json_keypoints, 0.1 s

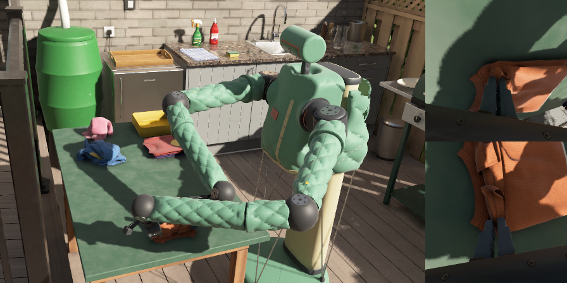R 673 274 837, 34 -40 -85, 0 -90 43, 7. L 819 271 838, -34 -40 -85, 0 -91 42, 3. Base. Camera 1232 1521 1856, -40 -81 -44, -91 41 7
{"right": {"points": [632.4, 322.1, 939.7, 673.0, 286.5, 831.6, 673.1, 261.9, 843.2]}, "left": {"points": [859.6, 318.2, 939.9, 818.5, 260.2, 842.6, 818.5, 280.9, 832.9]}, "base": [0.0, 0.0, 0.000]}

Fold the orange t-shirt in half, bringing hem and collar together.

{"right": {"points": [632.5, 322.8, 936.4, 673.1, 287.7, 828.1, 673.3, 262.5, 840.0]}, "left": {"points": [859.0, 319.8, 936.4, 818.4, 262.0, 838.9, 818.3, 280.8, 830.0]}, "base": [0.0, -0.1, -0.001]}
